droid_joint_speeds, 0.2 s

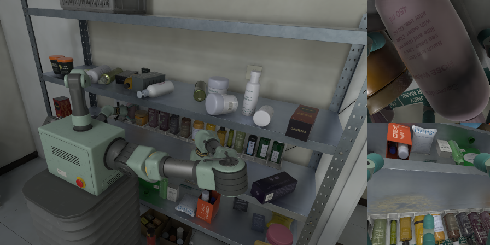R joints 25 105 -25 138 117 -67 -15, 330 -356 1099, 29 25 -92, 22 92 32, 118, tips 0 -67 147, 58 33 147, -58 34 147. L joints 46 26 -3 62 64 -48 -108, 789 390 1058, 94 -17 -30, 19 98 1, 119, tips 0 72 147, 57 -33 146, -57 -33 146. Torso joints 452. Base. Camera -478 -666 1766, 81 39 -44, 46 -89 5

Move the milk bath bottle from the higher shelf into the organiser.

[0.00, 0.00, 0.00, 0.00, 0.00, 0.00, 0.00, 0.17, 0.000, 0.000, 0.000, 0.000, 0.000, 0.000, 0.000, 0.000, 0.000, 0.03, 0.02, -0.01, -0.02, 0.02, -0.02, 0.00, 0.20, 0.000, -0.019, -0.002, 0.000, 0.000, 0.000, 0.000, 0.000, 0.000, 0.000, 0.000, 0.000, 0.00]
